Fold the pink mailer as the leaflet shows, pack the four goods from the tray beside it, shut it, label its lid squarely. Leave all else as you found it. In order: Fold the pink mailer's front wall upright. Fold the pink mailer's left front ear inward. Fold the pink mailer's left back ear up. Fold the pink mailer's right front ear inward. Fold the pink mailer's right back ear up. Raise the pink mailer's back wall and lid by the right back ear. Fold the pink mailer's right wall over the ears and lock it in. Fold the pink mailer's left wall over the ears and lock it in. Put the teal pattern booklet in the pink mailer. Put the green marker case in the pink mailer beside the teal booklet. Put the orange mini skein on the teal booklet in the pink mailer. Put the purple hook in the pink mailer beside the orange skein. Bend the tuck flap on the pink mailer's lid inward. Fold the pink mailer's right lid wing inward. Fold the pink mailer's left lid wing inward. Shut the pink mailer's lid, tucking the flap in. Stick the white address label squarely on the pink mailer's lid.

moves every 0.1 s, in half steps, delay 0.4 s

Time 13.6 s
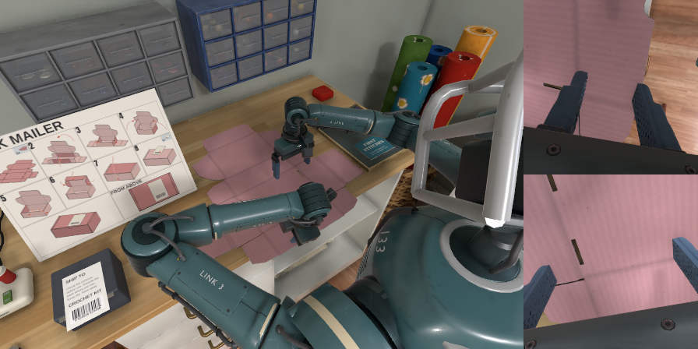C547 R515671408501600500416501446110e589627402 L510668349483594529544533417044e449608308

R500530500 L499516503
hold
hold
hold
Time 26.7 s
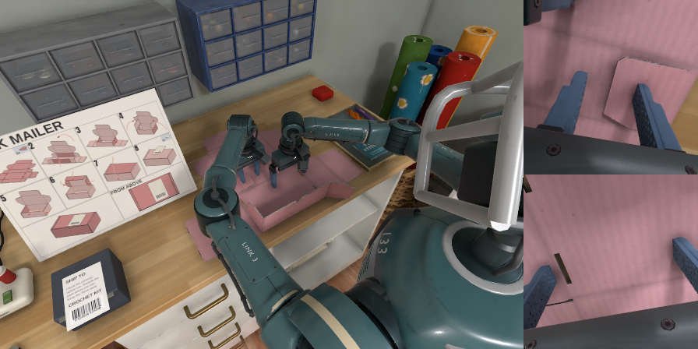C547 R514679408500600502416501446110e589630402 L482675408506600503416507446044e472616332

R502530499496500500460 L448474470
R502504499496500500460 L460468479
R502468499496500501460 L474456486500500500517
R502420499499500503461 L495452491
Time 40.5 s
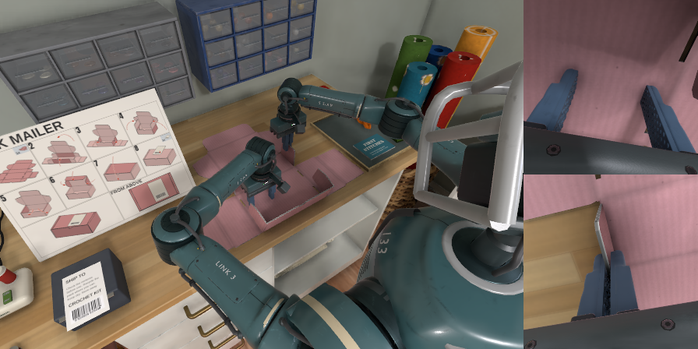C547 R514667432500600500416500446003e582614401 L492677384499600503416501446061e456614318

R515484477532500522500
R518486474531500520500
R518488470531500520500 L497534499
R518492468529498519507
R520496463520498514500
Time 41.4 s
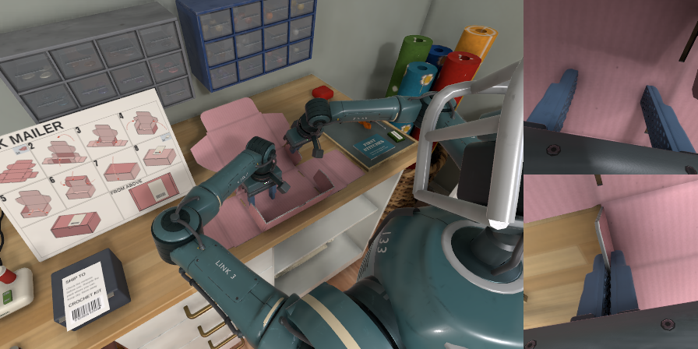C547 R520663424476589538415500447003e608614407 L492677384499600502415501448061e456614318

R520532463494498496500
R517538466
R517544470
R514548475
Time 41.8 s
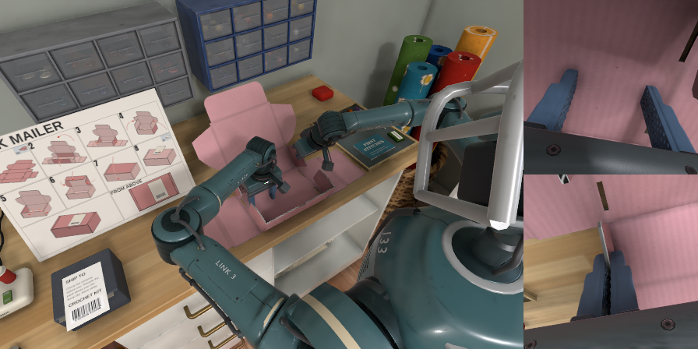C547 R524664416473587542415499447003e613615407 L492677384499600503415501448061e456614318

R510550481
R505542490
R499528498
hold
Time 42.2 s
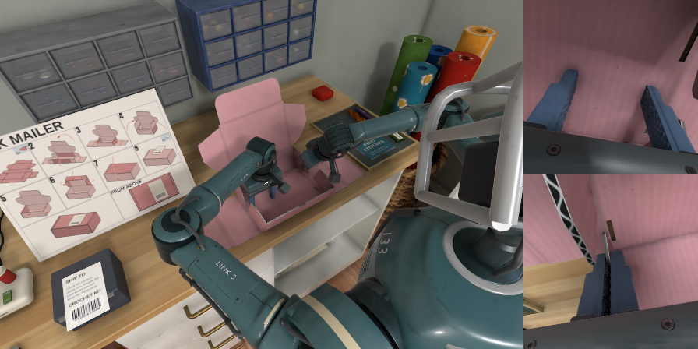C547 R528669410474587541416500446004e615617407 L492677384499600503415501448061e456614318

hold
hold
R494510502 L491524499
R489506498 L488514496
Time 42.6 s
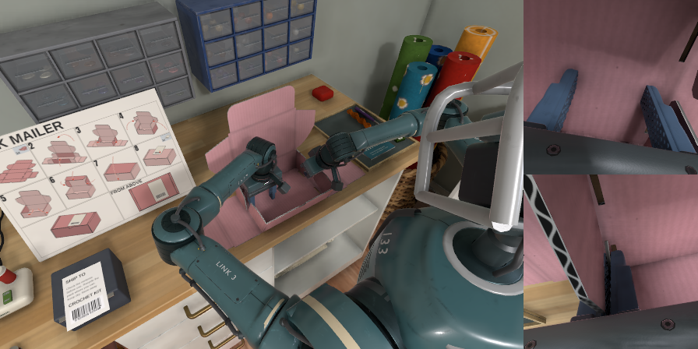C547 R529673408474587541416500446003e615619407 L492677384499600503415501448061e456614318

R483504494 L480512493
R479504491 L476508488
R486504492 L484482487
L496448489
L507408489500492500500
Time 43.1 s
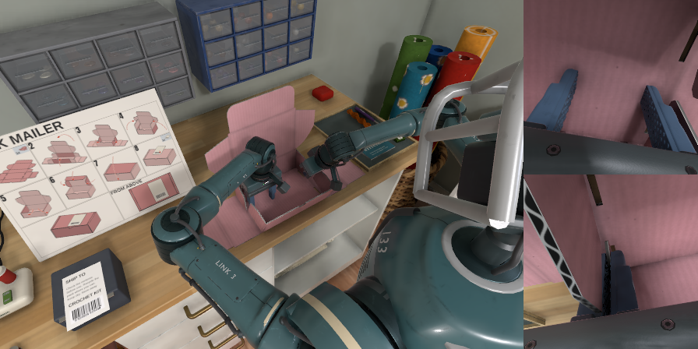C547 R528673407475588540415500447003e614619407 L491677384499600502415501447061e456614317

L510392486500484500540e496442489
L504416483500462500540e499450492
L501448480497442499540
L499472481497432499534
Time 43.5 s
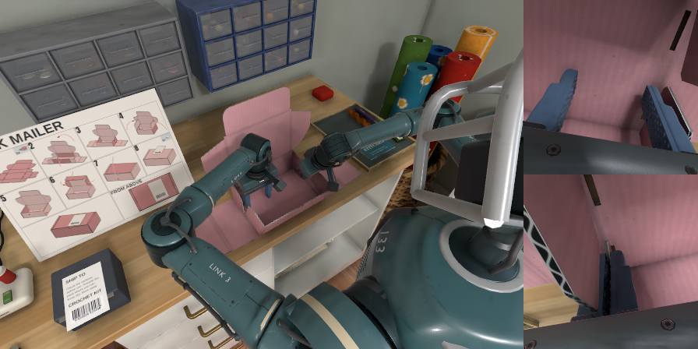C547 R526673406474588539416500446003e612619407 L490667381499600502417500445061e454609315

R498504501 L497478482499430498500
L496484482499430498500
L492486484499430498500
L487492488499432498500
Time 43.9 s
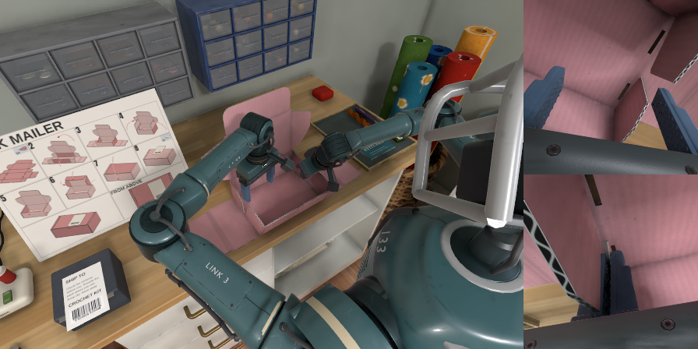C547 R526673406474588540416500446003e612618407 L490653377499600501442500419092e453601312

L481500490499432498500
L471508492500430500500e492492484
L464512494500430500500
L460516496500432500500
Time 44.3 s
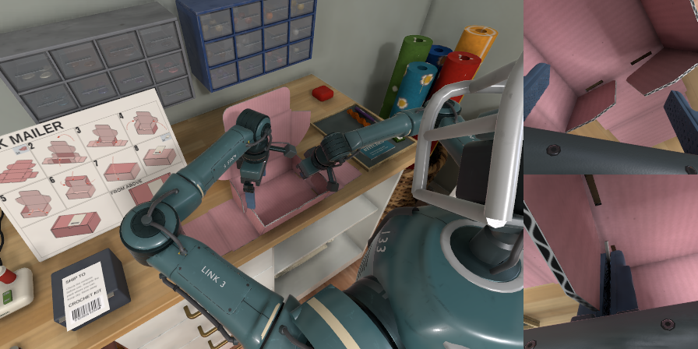C547 R526673406475588539416500446003e612618407 L489650374500600500488500401108e451599309

L463516497500440500500
L478510498498462501500
hold
L500502500500498500500
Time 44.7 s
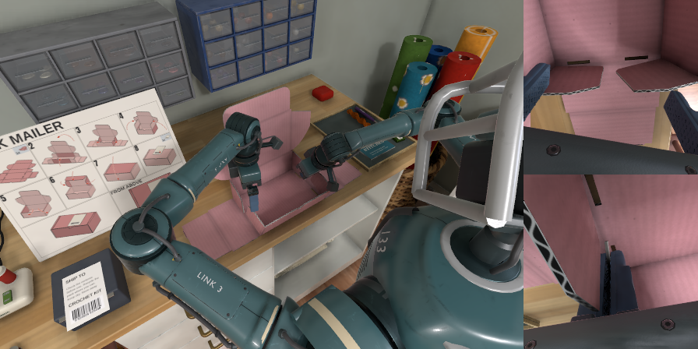C547 R526673406475588540416500446003e612618407 L482652372501600500537500407108e449599305

hold
R498504501500500500490 L499502498
L507510489501498502500
L511518479503496501500
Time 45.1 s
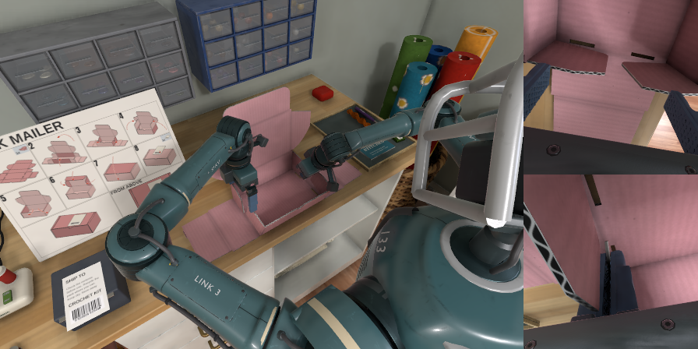C547 R526673406474588539416500446003e612618407 L479653372500600499552499415108e448599304

L508520482
L502520493
L502530499
R498504501498500501524 L500536500
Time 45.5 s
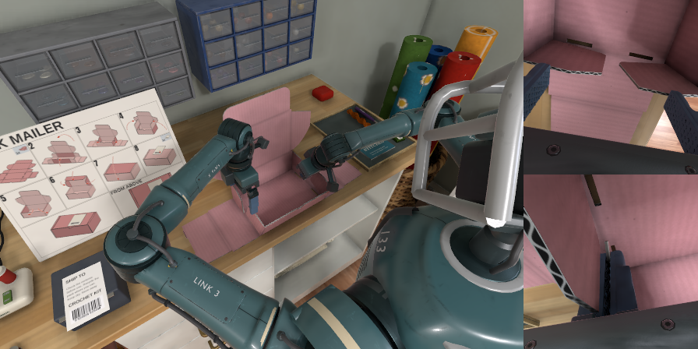C547 R526673406475588540416500446002e612619407 L481655370500600500554500416108e447600303

L499538498
hold
hold
R498496501 L499536498
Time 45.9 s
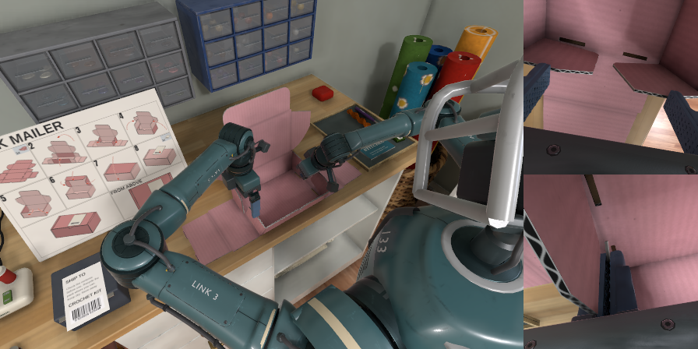C547 R526673406475588540416500446008e612619407 L481656369501600500554499416108e447601302

R501468497
R504436494
R508406493
R510400492499500498518
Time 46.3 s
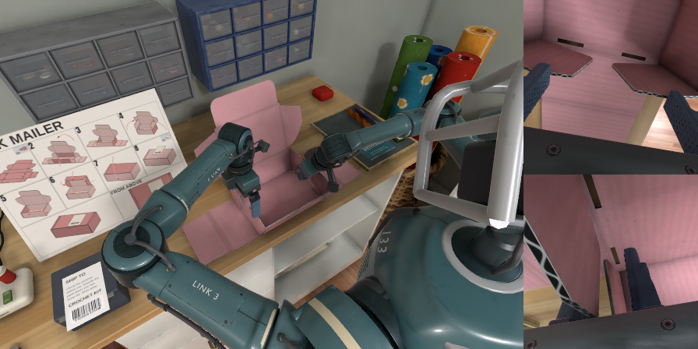C547 R526673406474588539416499446026e612619407 L481656369502600499554498416108e447601302

R520422501
R535458515
R566492535495498498500
R591518549487498494500
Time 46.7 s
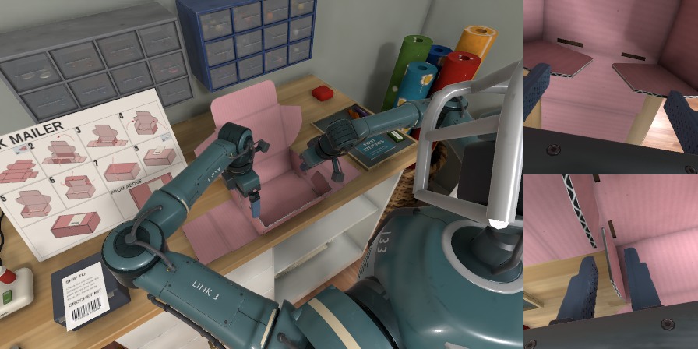C547 R528656404474588539416500446028e613610407 L481656369502600499554498416108e447601302

R598552557472498487500
R593578559456498480500
R585588556451498478500
R577584552454498479500e524522491
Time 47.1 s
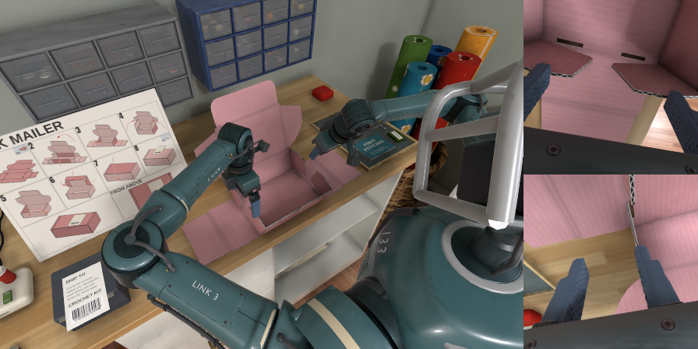C547 R541652410476590535416499446044e627609406 L481656369502600499554498416108e447601302

R556580537467498485500e511516496
R529570519482498492500
R510552509
R501534504497500499500
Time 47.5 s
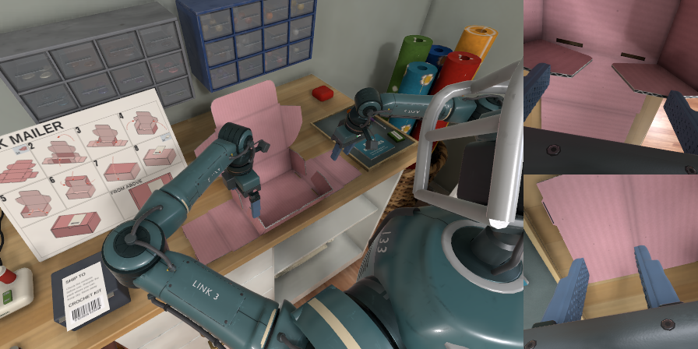C547 R560668421489599504416493446044e639615403 L481656369502600499554498416108e447600302

R498520501
hold
hold
R485508495500498500500
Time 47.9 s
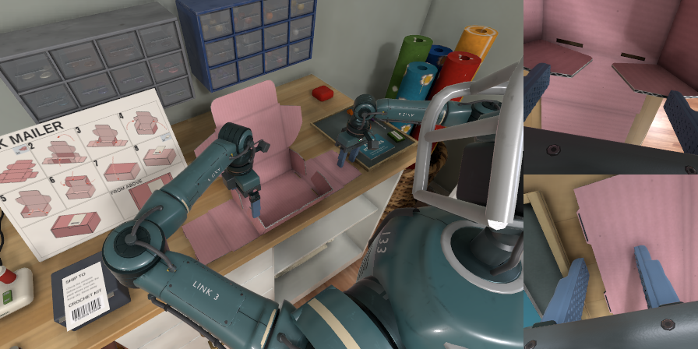C547 R564679424493600495416491446044e639618402 L481656369502600499554498416108e447601302

R477504489
R474502488
R480500493
R488494496
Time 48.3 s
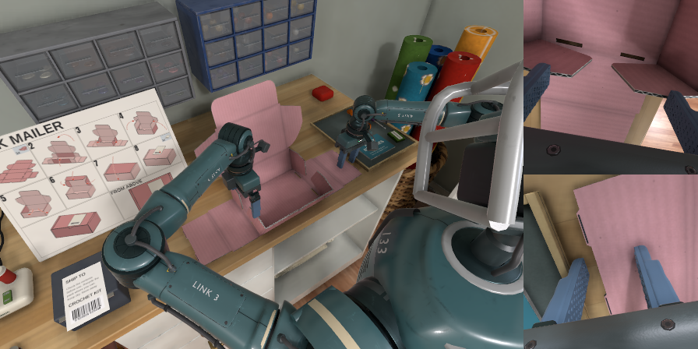C547 R564679424494600496416493446045e638618403 L481656369502600499554498416108e447601302

R488486496
R487474494
R484466491
R475454486
